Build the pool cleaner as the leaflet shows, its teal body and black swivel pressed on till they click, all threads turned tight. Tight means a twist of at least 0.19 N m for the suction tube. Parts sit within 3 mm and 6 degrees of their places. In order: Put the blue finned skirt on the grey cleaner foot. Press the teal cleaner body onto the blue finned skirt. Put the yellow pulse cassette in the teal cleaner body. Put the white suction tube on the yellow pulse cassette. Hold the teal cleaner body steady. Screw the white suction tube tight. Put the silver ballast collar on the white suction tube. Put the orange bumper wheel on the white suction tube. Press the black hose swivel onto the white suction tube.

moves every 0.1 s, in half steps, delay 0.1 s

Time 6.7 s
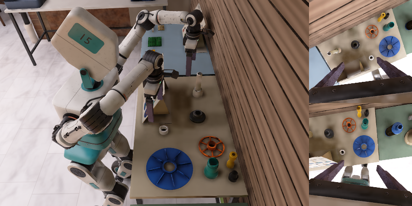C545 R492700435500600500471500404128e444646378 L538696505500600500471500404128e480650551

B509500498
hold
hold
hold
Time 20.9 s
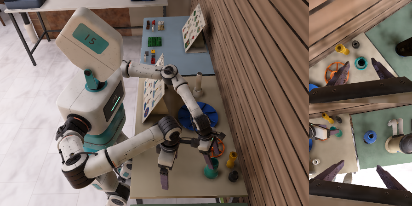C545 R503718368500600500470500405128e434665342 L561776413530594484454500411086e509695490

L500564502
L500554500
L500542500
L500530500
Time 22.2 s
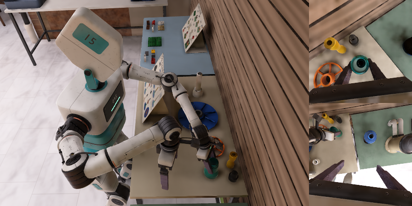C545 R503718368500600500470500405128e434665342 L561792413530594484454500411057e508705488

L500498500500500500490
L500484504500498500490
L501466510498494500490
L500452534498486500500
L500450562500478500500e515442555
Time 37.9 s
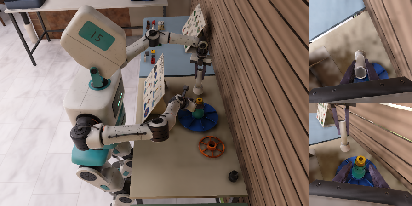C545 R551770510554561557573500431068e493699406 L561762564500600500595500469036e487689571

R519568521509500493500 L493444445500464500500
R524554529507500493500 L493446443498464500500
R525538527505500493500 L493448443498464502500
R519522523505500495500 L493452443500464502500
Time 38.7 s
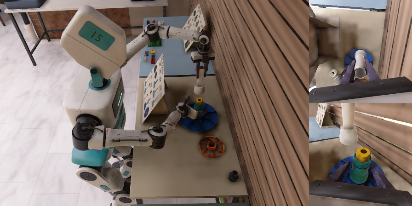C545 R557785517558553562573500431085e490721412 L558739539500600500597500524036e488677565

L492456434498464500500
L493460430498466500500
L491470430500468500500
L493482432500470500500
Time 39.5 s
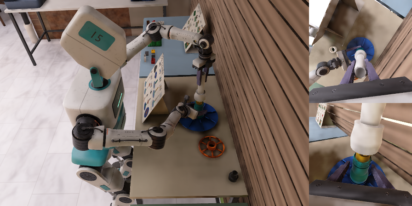C545 R557786517558553562573500431085e490721412 L555732515500600500578500562036e491669554

hold
hold
R500498500500500500460 L498512500
R500498500500500500460 L498526500
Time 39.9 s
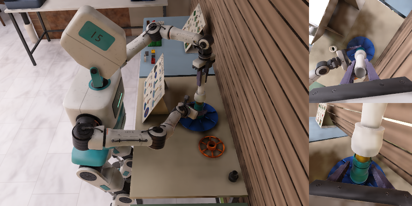C545 R557786517558553562573500431085e490721412 L555733515500600499578500562036e491669554

R500500500500500500460 L498532500
L500530500
R500500500500500500460 L500526500e502502500
R500500500500500500490 L500520500500492500500
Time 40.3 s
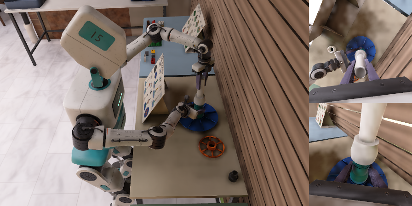C545 R557785517558553562573500431060e490721412 L555740515500600499578500562036e492672556

R500500500500500500490 L500508500500452500500
R500500500500500500490 L500502502500412500500
L500498500500396500500
L500498500502392500500
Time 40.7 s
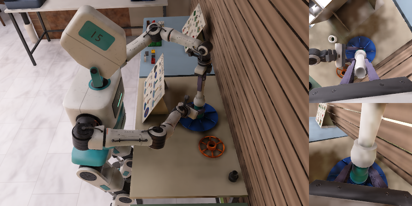C545 R557785517558553562573500431060e490721412 L555742515500600499543500590036e491671556

L500500500502392500500e495482489
L500500498500392500500e499494496
L500498500500392500500
L500500502500390500500
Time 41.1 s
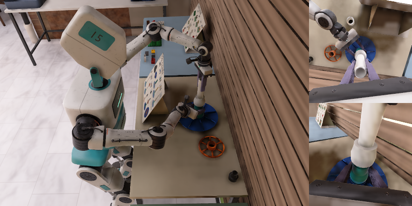C545 R557785517558553562573500431060e490721412 L555742514500600500462500592036e491669554

L500498498500390500500e502504502
L500498498500392500500
L500500502500392500500
L500498500500392500500e500500500
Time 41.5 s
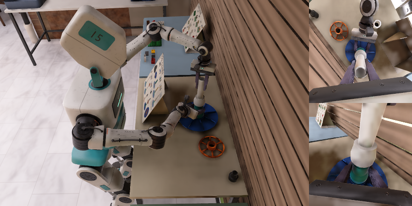C545 R557785517558553562573500431060e490721412 L555742515500600500406500534036e491669554

L500500500500392500500
L500502500500398502500
L498504498500438502500
L500506500500480500500
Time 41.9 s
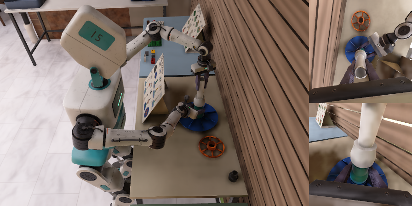C545 R557785517558553562573500431060e490721412 L555742514500600500409500459036e491668554

L500504500500496500500
hold
hold
L500504500498544500500
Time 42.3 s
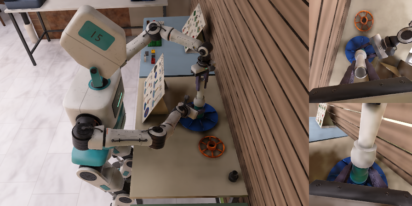C545 R557785517558553562573500431060e490721412 L555742514500600500411500455036e491668553

L500504500498590500500
L500504500500604500500
L500504500500604500500
L500504500500606500500
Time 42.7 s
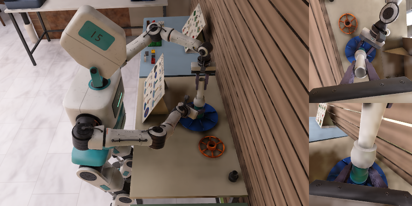C545 R557785517558553562573500431060e490721412 L555742514500600500401500516036e492670555

L500504500500606500500
L500504500500604502500e499510504
L500504500500604502500
L500504500500606500500
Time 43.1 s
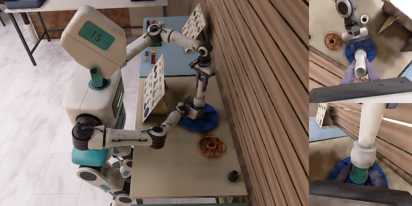C545 R557785517558553562573500431060e490721412 L555742514500600500434500575036e492673556

L500504502500606500500
L500504500500606500500
L500502500500604500500e502506502
L500502500500604500500
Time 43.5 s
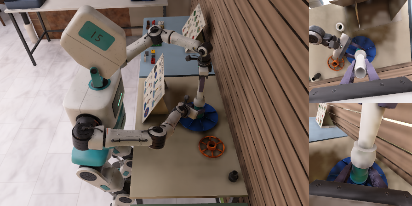C545 R557785517558553562573500431060e490721412 L555743514500600500518500598036e493676557

L500502500500604500500
L500502500500604500500
L500502500500604500500
L500502500500604500500
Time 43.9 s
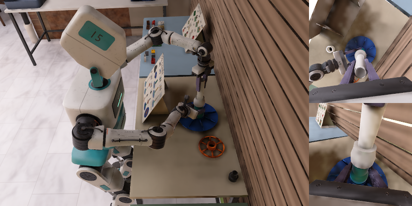C545 R557785517558553562573500431060e490721412 L555743515500600500583500556036e493678558

L500502500500604500500e502506500
L500502500500604500500
L500502500500604500500
L500502500500602500500
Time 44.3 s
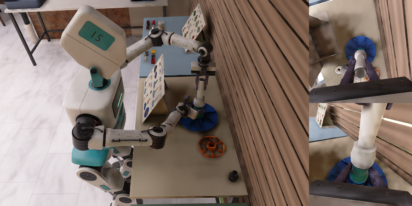C545 R557785517558553562573500431060e490721412 L555743515500600500599500489036e494680558

L500502500500602500500e500504502
L500502500500604500500
L500502500500604500500
L500502500500604500500
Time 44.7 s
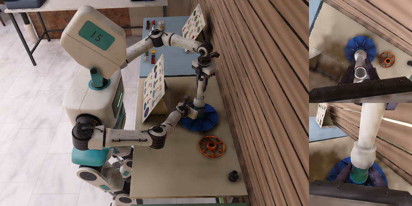C545 R557785517558553562573500431060e490721412 L555743515500600500562500422036e494681558

L500504500500602500512
L500502500500602500500
L500502500500596500500e498500502
L500502500500560500500
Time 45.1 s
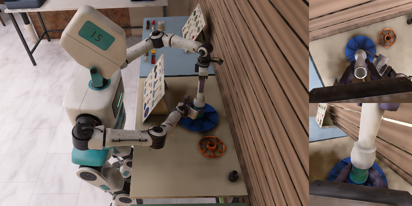C545 R557785517558553562573500431060e490721412 L555743514500600500479500402048e494683558

hold
hold
L500500500500500500500
hold
hold
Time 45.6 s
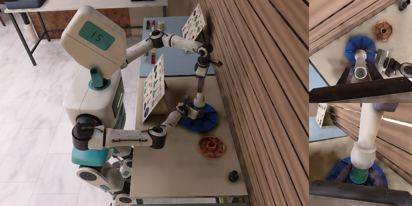C545 R557785517558553562573500431060e490721412 L555743515500600500462500408048e494683558

L500500500500454500500
L500500500500408500500
L500500500500392500500
L500500500500392500500
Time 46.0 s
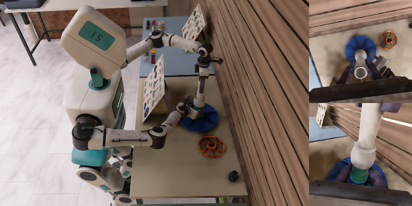C545 R557785517558553562573500431060e490721412 L555743515500600500506500400048e494683558

L500500500500392500500e496488499
L502500500500392500500
L500500500500392500500
L500500500500392500500
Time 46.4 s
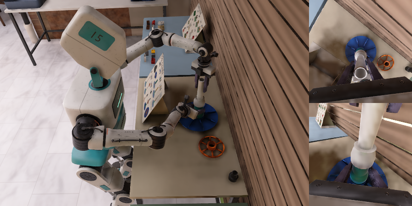C545 R557785517558553562573500431060e490721412 L555743515499600500578500437048e494681558

L500500500500392500500
L500500500500392500500
L500500500500392500500e496486499
L500500498500392500500
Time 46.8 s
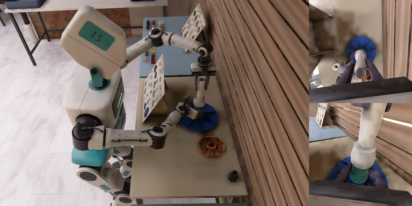C545 R557785517558553562573500431060e490721412 L555743515499600500599501515048e494680558

L500500500500394500500
L500500500500394500500
L500500500500392500500
L500500500500392500500e497484496
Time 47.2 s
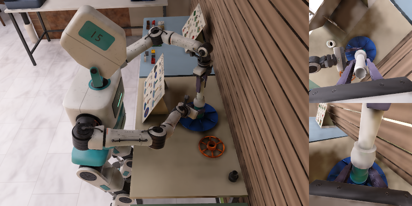C545 R557785517558553562573500431060e490721412 L555743514500600500556501583048e493678557

L500500500500392500500
L500498500500392500500
L500500500502392500500
L500500500502392500500
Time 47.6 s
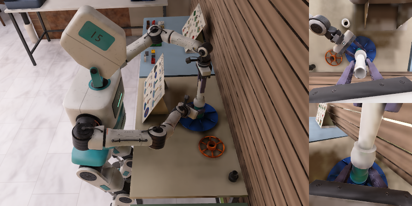C545 R557785517558553562573500431060e490721412 L555743515500600500477500597048e492675557

L500500500500392500500
L500500500500392500460
L500500500500392500460e497484494
L502500500500408500460
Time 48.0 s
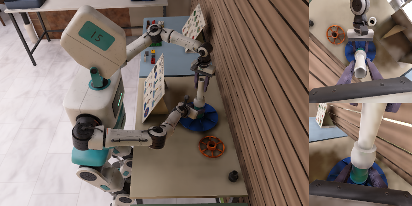C545 R557785517558553562573500431060e490721412 L555743514500600500412500548048e492673556

L500500500500486500500
L500502500500566500490
L500502500500602500490
L500502500500610500490
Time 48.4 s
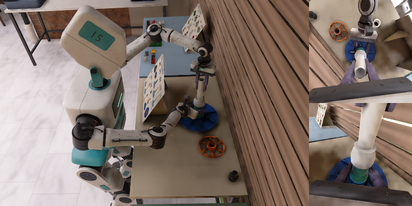C545 R557785517558553562573500431060e490721412 L555743514500600500416500554035e492672556

L500502500500610500500
L500502500500608500500e502506502
L500502500500608500500
L500502500500610500500
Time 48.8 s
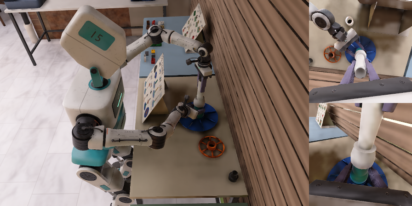C545 R557785517558553562573500431060e490721412 L555743514500600500484500599035e493675557

L500502500500610500500
L500502500500608500500
L500502500500608500500
L500502500500608500500e500506502
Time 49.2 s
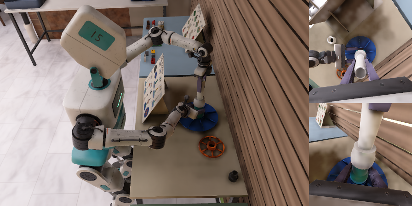C545 R557785517558553562573500431060e490721412 L555744515500600500563500578035e493678557

L500502500500608500500
L500502500500610500500
L500502500500610500500
L500502500500608500500
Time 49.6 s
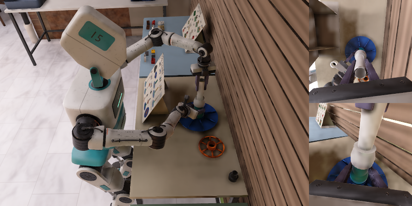C545 R557785517558553562573500431060e490721412 L555744515500600500599500516035e493680558

L500502500500608500500e500504502
L500502500500610500500
L500502500500610500500
L500502500500608500500
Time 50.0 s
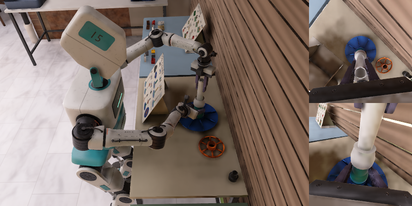C545 R557785517558553562573500431060e490721412 L555744515500600500571500429035e494681558

L500502500500608500500
L500502500500610500513e502504500
L500502500500610500500
L500502500500600500500
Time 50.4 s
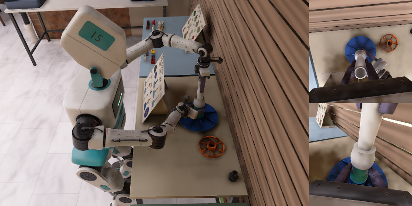C545 R557785517558553562573500431060e490721412 L555744514500600500495500400035e494683559

L500502500500562500500
L500500500500522500500
hold
hold
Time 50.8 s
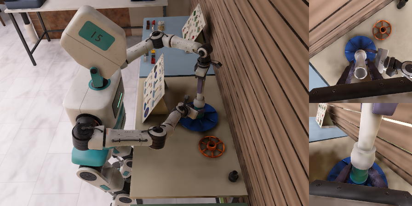C545 R557785517558553562573500431060e490721412 L555744514500600500458500409048e494684559

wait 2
L500500500500454500500
L500500500500406500500e498492500
L500500500500392500500
L500500500500392500500
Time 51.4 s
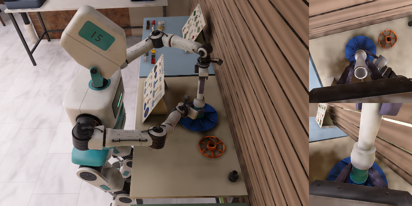C545 R557785517558553562573500431060e490721412 L555744515500600500492500400048e494683559

L500500500500390500500
L500500500500390500500e498488498
L500500500500392500500
L502500500500392500500
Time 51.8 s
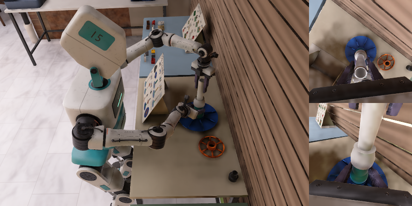C545 R557785517558553562573500431060e490721412 L555744515500600501576500435048e494682558

L500500500498392500500
L500500500498392500500e496490501
L500500500500392500500
L500500498500390500500
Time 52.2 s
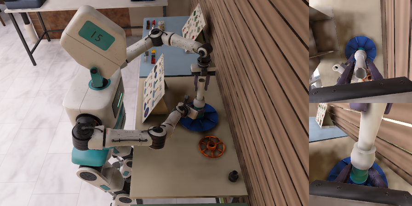C545 R557785517558553562573500431060e490721412 L555744515500600500599500512048e493680558

L500500500500390500500
L500500500500392500500
L502500500500392500500e497486496
L500500500500392500500
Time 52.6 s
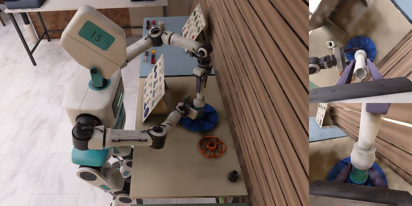C545 R557785517558553562573500431060e490721412 L555744514500600500558500582048e493679558

L500500500500392500500
L500500500500392500500
L500500500500390500500
L500500500500390500500e497484496
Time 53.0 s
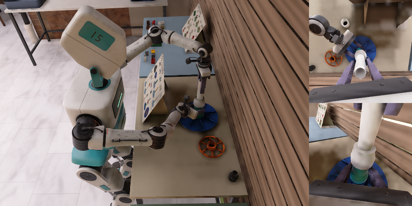C545 R557785517558553562573500431060e490721412 L555744514500600500478500598048e493676557

L500500500500392500500
L500500500500392500460
L500502500500392500460
L500500500500406500460
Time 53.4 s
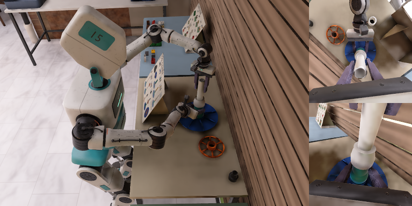C545 R557785517558553562573500431060e490721412 L555744515500600500418500558048e492673556

L500500500500484502500
L500500500500566500462
L500500500500602500500e502506502
L500500500500610500500
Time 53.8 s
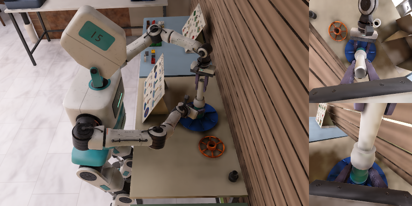C545 R557785517558553562573500431060e490721412 L555744514500600500416500554035e492673556

L500500500500610500500
L500500500500608500500
L500500500500608500500
L500500500500610500500
